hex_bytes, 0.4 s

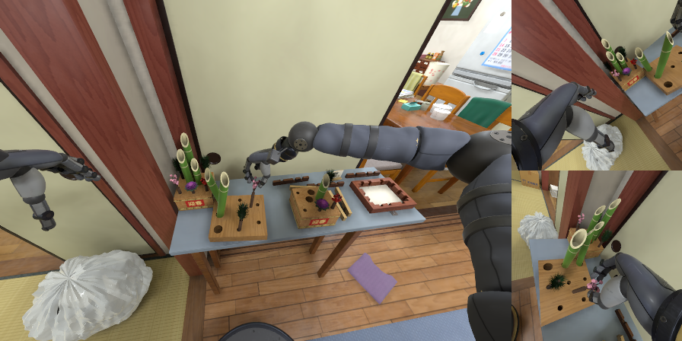R 4 404 394, -12 99 -11, -79 -3 61, 24, tips 15 27 124, 24 66 125, 6 67 125, -10 41 58, -22 41 53. L -359 270 216, 0 100 0, 5 0 -100, 96, tips 15 12 123, 21 -106 124, 4 -106 125, -13 -107 122, -28 -104 102. Camera 601, 1 67 74, 100 -1 0

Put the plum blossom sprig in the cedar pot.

5F13BF6498056DB970E8380080080080080080080080080080080080080080080080780B7FC800800800000800800800800800800800800800800800800800800800
